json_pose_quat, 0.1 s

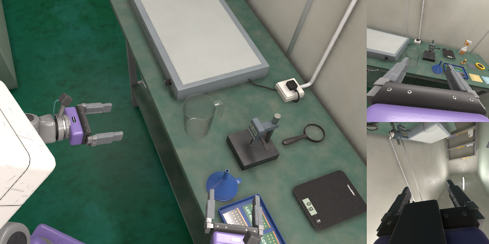R 310 -337 417, 94 31 -12, -31 95 5, 94. L 410 44 360, 68 -67 -30, -69 -72 4, 94. Camera -55 -322 1211, 53 18 -83, 40 -92 5
{"right": {"position": [0.310, -0.337, 0.417], "rotation": [0.652, -0.100, 0.741, 0.122], "gripper": 0.094}, "left": {"position": [0.410, 0.044, 0.360], "rotation": [0.235, 0.753, -0.288, 0.544], "gripper": 0.094}}

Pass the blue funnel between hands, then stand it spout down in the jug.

{"left": {"position": [0.432, -0.003, 0.346], "rotation": [0.236, 0.779, -0.281, 0.509]}}
